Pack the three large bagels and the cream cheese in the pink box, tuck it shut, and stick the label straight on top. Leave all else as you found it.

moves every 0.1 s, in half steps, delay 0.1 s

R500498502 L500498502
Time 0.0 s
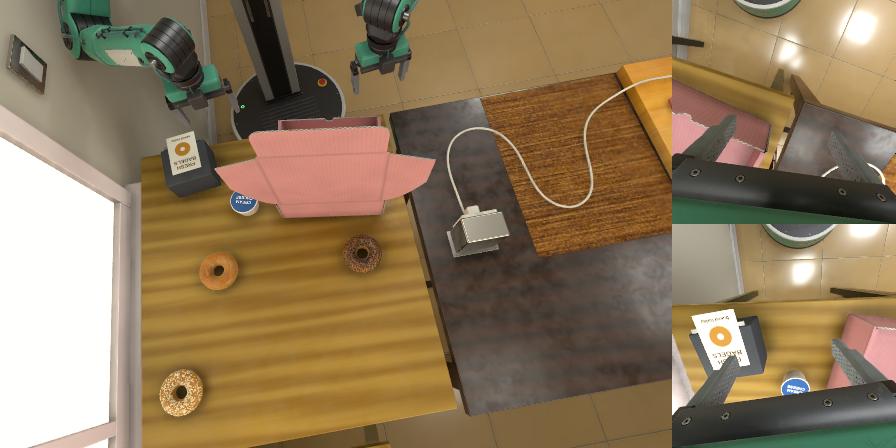C572 R413687378500600500595500530110e341668425 L514695403500600499595500530110e556651486

R509506493498504498500e502494494
R522516477494510494490e501488486
R543532453489516487500e502480476
R565548430485524479493e521488479 L498498502
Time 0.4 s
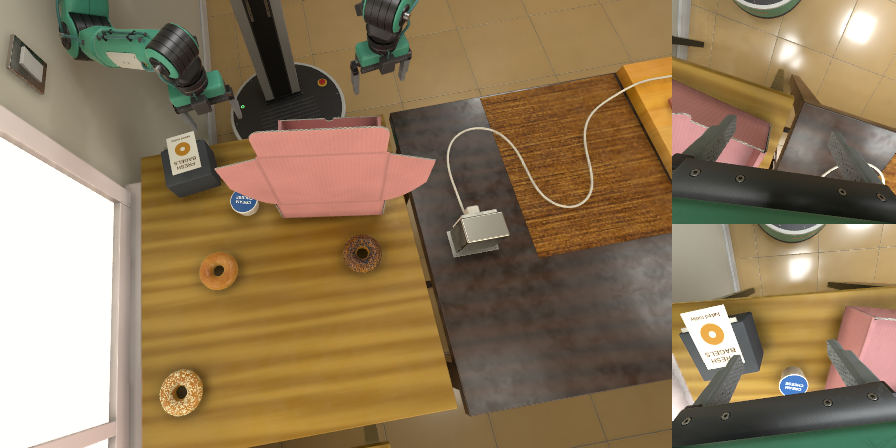C572 R418691373504600496597497524100e341666422 L514695403500600499595500530110e556651486

R572556415484530477500e545504491
R567558406483532479497e560512496
R541556397487532487500e561502488
R504548388490528499500
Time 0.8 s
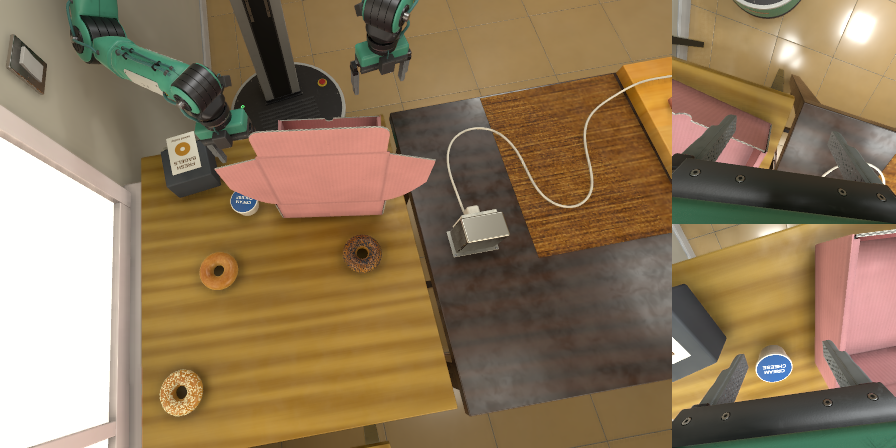C572 R431702356515598484599486505090e349666421 L514695403500600499595500530110e556651486

R469536396493522516500
R446530412496518528500
R461520455498510524500
R496510506
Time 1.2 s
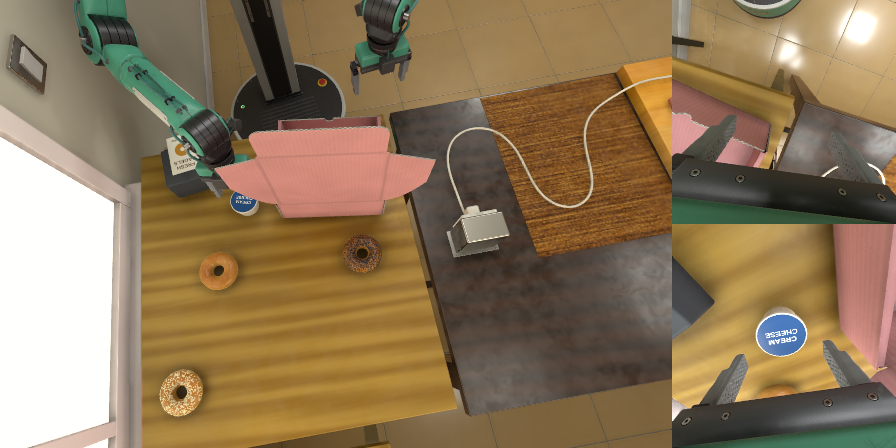C572 R423711334498598480599500489090e360660414 L514695403500600499595500530110e556651486

R516502529498500500500
R511498521
hold
hold
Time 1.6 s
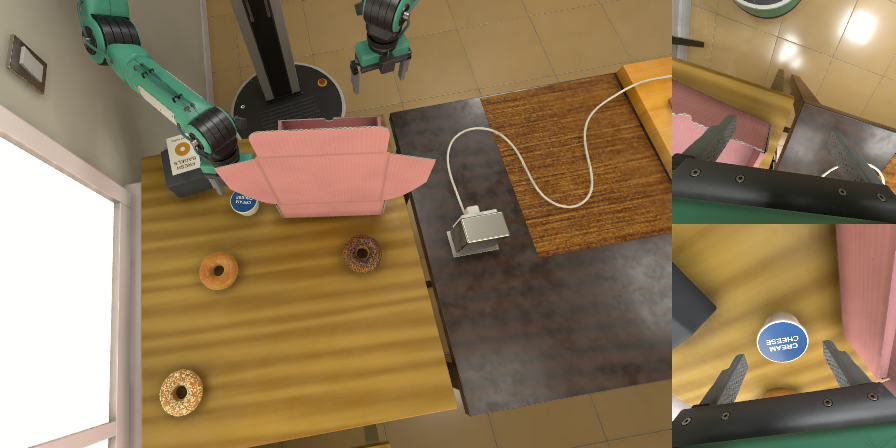C572 R426711338498598479599500490090e360662415 L514694403500600499595500530110e556651486

hold
hold
hold
R498496504
